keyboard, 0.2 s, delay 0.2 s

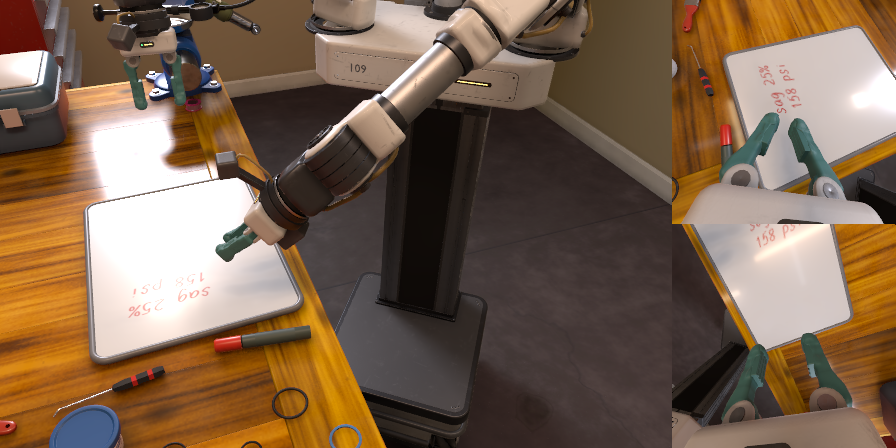R -256 348 750, 6 98 -18, -97 2 -22, 38. L -136 459 550, -72 69 7, 18 9 98, 12. Camera 556, 0 61 79, 100 0 0

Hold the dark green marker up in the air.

L> d20 f3 s15 i1 q4 l3 z20
